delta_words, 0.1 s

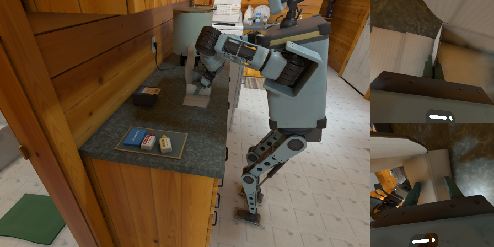R 129 483 1381, -33 70 -63, 15 70 70, 61. L 73 543 1162, -53 84 10, 19 0 98, 2. Base. Camera 564, 1 56 83, 100 -1 0

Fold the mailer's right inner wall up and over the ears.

R left 1 down 1 away 1 open 1 L down 3 away 1 tipaway 0 close 2
